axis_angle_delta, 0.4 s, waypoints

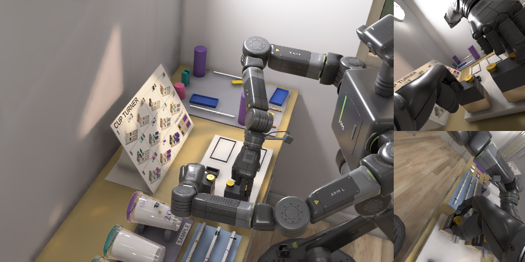R 383 74 925, 0 -1 -100, 39 92 -1, 30, tips 15 24 124, 24 69 125, 6 69 125, -10 40 66, -22 39 59. L 536 37 917, -16 -52 -84, 18 82 -55, 0, tips 21 -44 80, 17 -50 125, 6 -43 75, -10 -40 67, -22 -39 60. Base. Camera 669 1136 2029, -8 -77 -63, -100 6 6

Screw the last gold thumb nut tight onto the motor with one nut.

right position: 0.2 0.0 0.1; rotation: 0.02 0.02 1.00 16.7; gripper: 3.0; thumb: 0.0 0.0 0.0; index: 0.0 0.0 0.0; middle: 0.0 0.0 0.0; ring: 0.0 0.0 0.0; little: 0.0 0.0 0.0
left position: -0.1 -0.1 -1.5; rotation: 0.97 0.25 0.08 1.0; thumb: 0.0 0.0 0.0; index: -0.1 -0.3 0.0; middle: 0.0 0.0 0.1; ring: 0.0 0.0 0.1; little: 0.0 0.0 0.1
base: 0.0 0.0 0.0
